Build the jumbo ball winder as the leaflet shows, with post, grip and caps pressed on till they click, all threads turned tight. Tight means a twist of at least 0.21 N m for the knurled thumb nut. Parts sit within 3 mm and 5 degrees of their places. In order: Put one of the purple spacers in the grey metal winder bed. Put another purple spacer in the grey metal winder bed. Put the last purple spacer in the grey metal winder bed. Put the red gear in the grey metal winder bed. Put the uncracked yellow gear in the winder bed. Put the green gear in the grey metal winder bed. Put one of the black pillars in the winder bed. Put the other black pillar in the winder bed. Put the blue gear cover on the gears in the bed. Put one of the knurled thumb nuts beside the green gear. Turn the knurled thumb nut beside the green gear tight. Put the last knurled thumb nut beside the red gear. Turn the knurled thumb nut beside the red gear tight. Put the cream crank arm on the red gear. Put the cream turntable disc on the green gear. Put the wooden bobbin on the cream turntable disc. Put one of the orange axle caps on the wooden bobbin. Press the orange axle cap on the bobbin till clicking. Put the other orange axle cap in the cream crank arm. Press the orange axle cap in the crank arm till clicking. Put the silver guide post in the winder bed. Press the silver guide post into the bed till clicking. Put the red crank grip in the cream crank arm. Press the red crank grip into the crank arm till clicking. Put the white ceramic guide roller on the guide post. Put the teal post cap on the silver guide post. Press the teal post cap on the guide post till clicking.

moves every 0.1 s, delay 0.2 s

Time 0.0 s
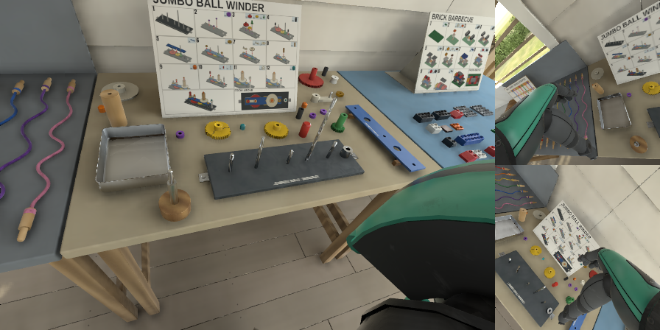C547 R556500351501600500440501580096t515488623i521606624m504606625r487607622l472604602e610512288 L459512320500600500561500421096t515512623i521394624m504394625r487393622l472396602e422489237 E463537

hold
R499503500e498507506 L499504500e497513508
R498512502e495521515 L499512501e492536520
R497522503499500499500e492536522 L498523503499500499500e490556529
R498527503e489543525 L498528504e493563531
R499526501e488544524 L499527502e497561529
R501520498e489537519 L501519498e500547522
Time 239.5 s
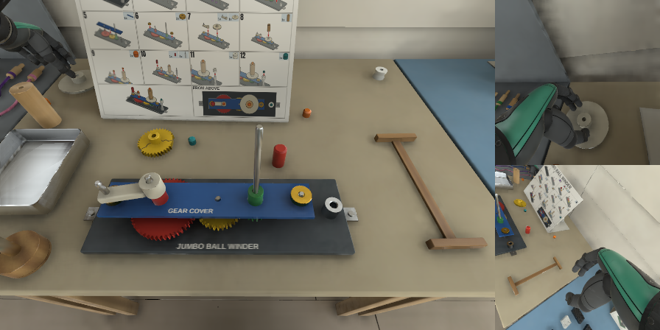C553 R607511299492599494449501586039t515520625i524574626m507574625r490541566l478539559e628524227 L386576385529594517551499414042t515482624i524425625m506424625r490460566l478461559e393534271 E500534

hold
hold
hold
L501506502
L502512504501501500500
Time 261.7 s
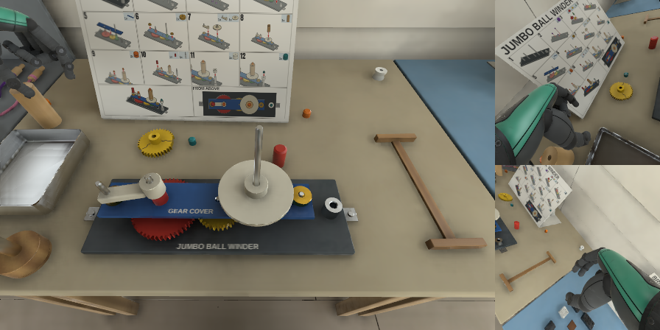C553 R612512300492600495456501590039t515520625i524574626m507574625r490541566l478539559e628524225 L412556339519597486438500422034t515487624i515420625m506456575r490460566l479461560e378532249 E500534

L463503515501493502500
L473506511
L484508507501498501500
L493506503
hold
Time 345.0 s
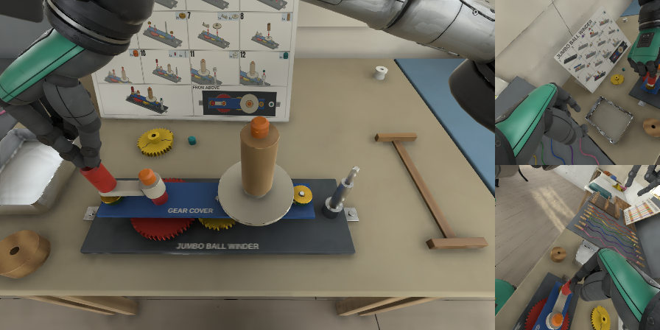C553 R452551291498598481400498498000t515539625i517551626m507544574r490540566l479539559e558523293 L388512299509600496457500410015t515474624i515432626m506456574r490460566l479461560e371524224 E500534

R501510500t501506498m500500498
R500512500t500509498i501492497m500500497r500501498l501501498
Rt500509497i502492497m500500497r500500498l501501498
Rr500500497l500501498
R500505500t500507497i502493497m500500498r500501498
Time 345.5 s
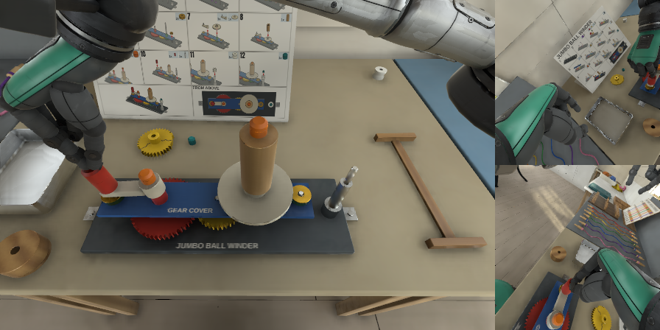C553 R452552291498598481400497498000t516539624i517549625m507544571r490541563l479540557e558524294 L388512299509600496457500410015t515474624i515432626m506456574r490460566l479461560e371524224 E500534

R500500500i501494497r500501499l500500499
R500497500t499500499i500500499m500500501r500500501l501499500
R500496499t499490500i499514502m500500504r500500502l501499503
R500496499t499483500i498525502m500500506l500498503
R500498499t499484500i497525501r499500502
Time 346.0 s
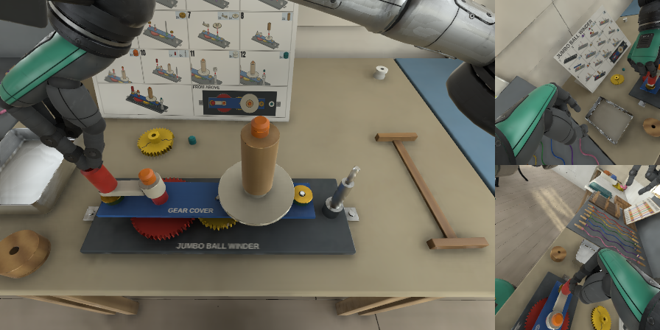C553 R452551291499598481400498498000t515538624i519548625m507544568r490541561l479540555e558524293 L388512299509599496457500410015t515474624i515432626m506456574r490460566l479461560e372524224 E500534

R500507500t500490500i497516499r499500502l500500502
R500516500t500497500i498506499
R501518500i499501499r500500502e503506500
R501515500t500501500i500499499
R500510500
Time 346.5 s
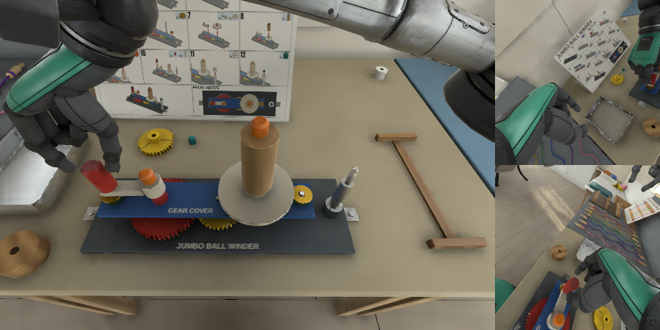C553 R452554291498598481400498498023t514521624i515573626m507544574r490541564l479539559e558525293 L388512299509599496457500410015t515474624i515432626m506456574r490460566l479461560e371524224 E500534

R500507500i500499500r500499501
hold
hold
Rt501501500i500499500
Rt501504500i500495500
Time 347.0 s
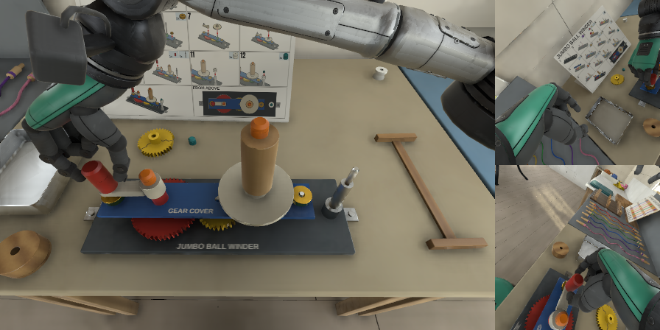C553 R452559291498598481400498498021t515522624i515572625m507544574r490540566l479539559e559527293 L388512299509599496457500410015t515474624i515432626m506456574r490460566l479461560e371524224 E500534

hold
Rt500504500i500495500
Rt500503500i500495500
Rt500503500i500495500
Rt500503500i500495500
Rt500503500i500499499
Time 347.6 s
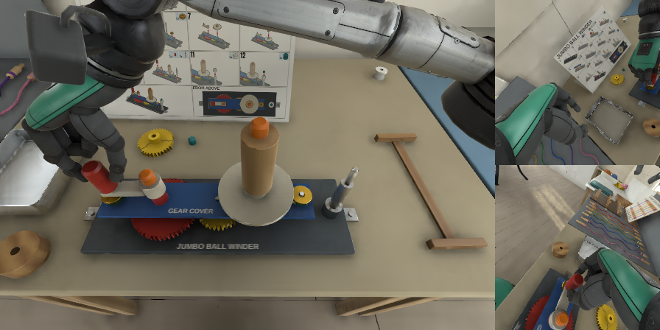C553 R452558291498598481400498498013t515526624i515565626m507544574r490540566l479539559e559527293 L388512299509599496457500410015t515474624i515432626m506456574r490460566l479461560e371524224 E500534

Rt500504500
Rt500503499i501493498r500500499
Rt500507498i501488497m500500497r500500497l500500498
Rt501511497i502484496l501500497
Ri502486496m500500497r500500497
R500499499t501512497m500500497r500500497l501501497
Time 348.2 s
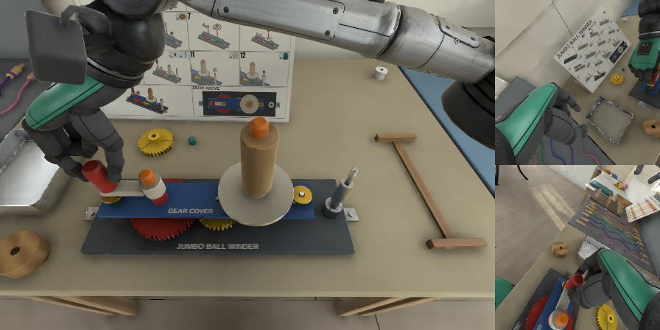C553 R452558291498598481400498498010t515529624i515563625m507544574r490540565l479539559e559527293 L388512299509599496457500410015t515474624i515432626m506456574r490460566l479461560e371524224 E500534

R501497499m500500497r500500497
R501495499m500500497r500500497l500500498
R500493500m500500497r500501497l500500498
R500494500
Ri502488497m500500497r500501497l500501498
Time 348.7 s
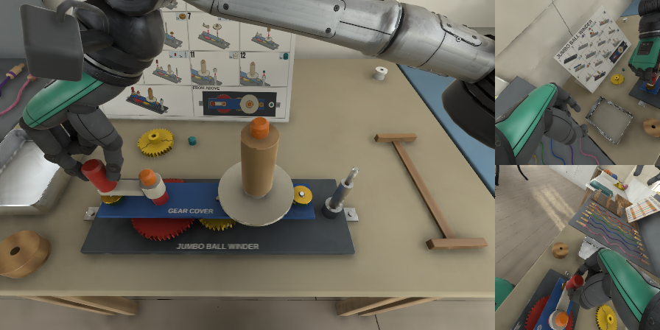C553 R452558291498598481400498498009t515528624i515562625m507544569r490540561l479540555e559527293 L388512299509599496457500410015t515474624i515432626m506456574r490460566l479461560e371524224 E500534

hold
Rt502513496m500500497r500501498l500501498
hold
hold
R500501500m500501499r500502499l500501499
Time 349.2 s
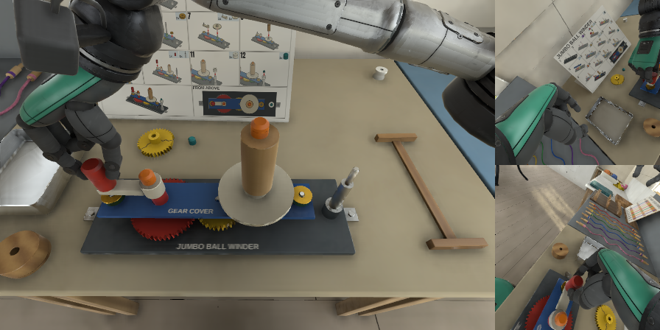C553 R452557291498598481400498498010t515528624i516561626m507544565r490541557l478541552e559527293 L388512299509599496457500410015t515474624i515432626m506456574r490460566l479461560e372524224 E500534

R500505500t501510497i501491497r500501499
R501505500t500503499i500497499m499500500r499500500l500500501
R501504499t500499500i500501500m500499501r500499501l500499501
Rt500498500i500501500
Rt500497500i500501500
